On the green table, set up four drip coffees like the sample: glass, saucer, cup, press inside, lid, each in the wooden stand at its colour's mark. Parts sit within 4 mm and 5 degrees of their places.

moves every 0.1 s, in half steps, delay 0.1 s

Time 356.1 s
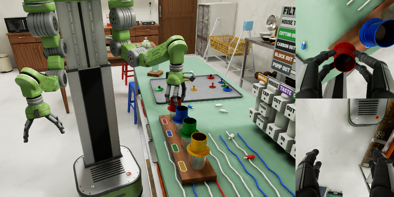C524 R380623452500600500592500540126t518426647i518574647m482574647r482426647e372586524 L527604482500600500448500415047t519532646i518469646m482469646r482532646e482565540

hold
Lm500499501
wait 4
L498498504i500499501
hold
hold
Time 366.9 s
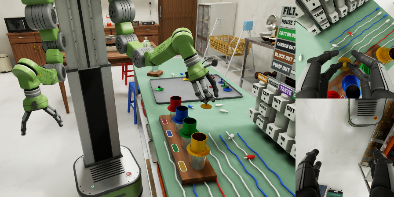C524 R380614452500600500592500540126t518426647i518574647m482574647r482426647e372577524 L557585447542587474447500415030t519523647i518477646m482488648r482512648e490561524

L465480397498516499500
L464484398498516499500
L463490398498516499500
L462496400498516499500
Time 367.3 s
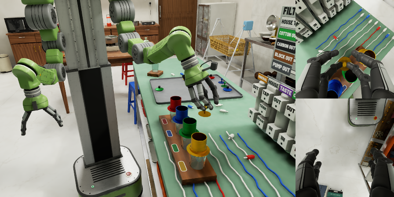C524 R380614452500600500592500540126t518426647i518574647m482574647r482426647e372577524 L549582424539587470438501422030t519523647i518477646m482488648r482512648e491552511

L462500404497514501500
L468512422497512501500
L475522442496510498500
L485528468
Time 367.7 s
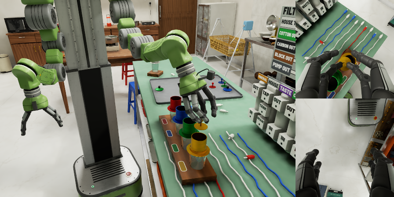C524 R380614452500600500592500540126t518426647i518574647m482574647r482426647e372577524 L542584406536587466431501428030t519523647i518477646m482488648r482512648e490543498

L495526487
L500516500497502501500
hold
hold
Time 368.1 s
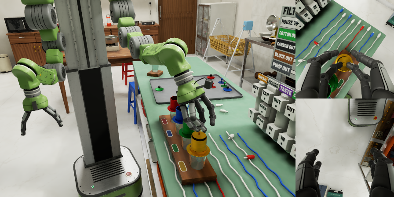C524 R380614452500600500592500540126t518426647i518574647m482574647r482426647e372577524 L540588402535587465429500430030t519523647i518477646m482488648r482512648e490542496

hold
hold
L499498502
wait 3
L500500504
L500504504
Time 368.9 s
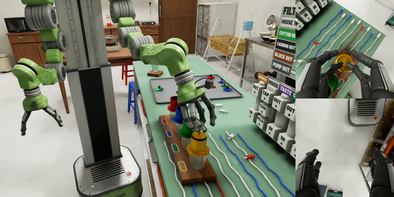C524 R380614452500600500592500540126t518426647i518574647m482574647r482426647e372577524 L540588402535586464429500430030t519523647i518477646m482488648r482512648e490542496

L500508504
L498508504
L498508504
L499510502
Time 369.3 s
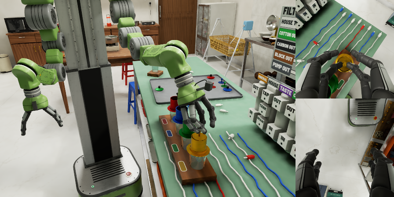C524 R380614452500600500592500540126t518426647i518574647m482574647r482426647e372577524 L540590402535586464429500430030t519523647i518477646m482488648r482512648e490543496

L499510502
L499510502
L498510504
L498510504
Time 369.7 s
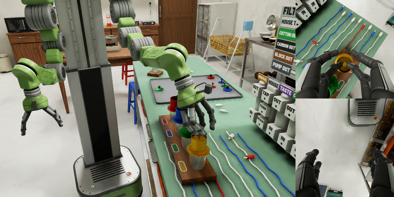C524 R380614452500600500592500540126t518426647i518574647m482574647r482426647e372577524 L540593402535587464429500430030t519523647i518477646m482488648r482512648e490544497

L499510502
L499510502
L499510502
L500508504
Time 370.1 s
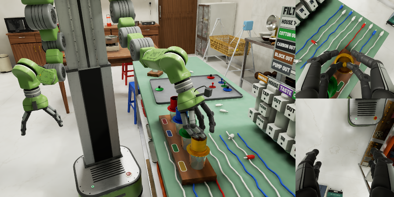C524 R380614452500600500592500540126t518426647i518574647m482574647r482426647e372577524 L540595402535586464429500430030t519523647i518477646m482488648r482512648e490545497

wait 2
L499498502
hold
Lm500491500r500508500
Lr500509500
